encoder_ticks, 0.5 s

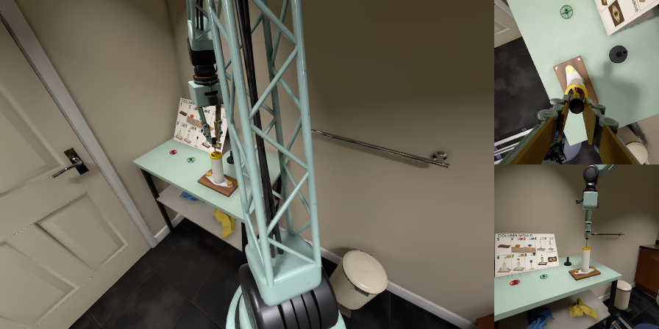R joints 39 22 111 0 48 -10, 545 -414 292, 0 0 -100, -48 -88 0, 26. Torso joints 160. Camera 25 137 740, 41 -66 -63, -85 -53 0
2489,2296,3307,2047,2590,1937,26,160

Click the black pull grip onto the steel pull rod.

2489,2303,3314,2046,2575,1938,0,160
